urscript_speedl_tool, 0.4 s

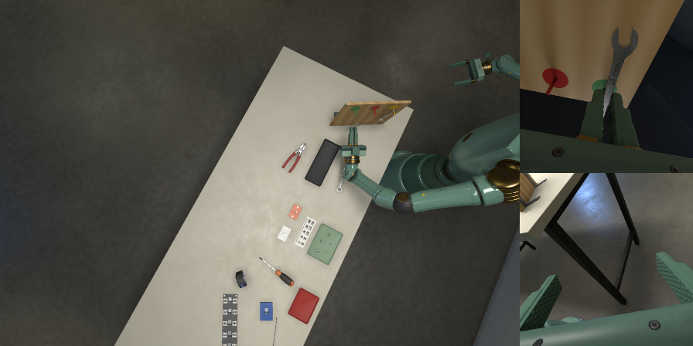R 1060 1423 760, -91 42 -5, 5 23 97, 110. L 438 1251 397, -3 -34 94, -100 -1 -4, 8. Base. Camera 1434, 1 99 15, 100 -1 0

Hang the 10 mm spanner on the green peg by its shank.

speedl(in_tool([0.000, 0.000, 0.000, 0.00, 0.00, 0.00]), a=5) # right
rq_move(0) # right
speedl(in_tool([0.005, 0.001, 0.014, -0.01, -0.03, -0.01]), a=5) # left
rq_move(255) # left
set_base([0.000, 0.000, 0.000])
